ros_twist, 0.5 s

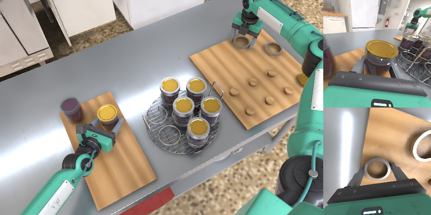R 503 -823 25, 1 1 -100, -100 -10 -1, 81. L 642 -183 55, 33 -91 -24, -94 -34 0, 65. Base. Camera 194 31 882, 35 -38 -86, -75 -66 -2

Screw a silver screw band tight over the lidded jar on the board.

right_twist: {linear: {x: 0.000, y: 0.003, z: 0.034}, angular: {x: 0.00, y: -0.01, z: 0.05}}
right_gripper: {position: 0.060}
left_twist: {linear: {x: 0.000, y: 0.000, z: 0.000}, angular: {x: 0.00, y: 0.00, z: 0.00}}
left_gripper: {position: 0.050}
cmd_vel: {linear: {x: 0.000, y: 0.000}, angular: {z: 0.000}}
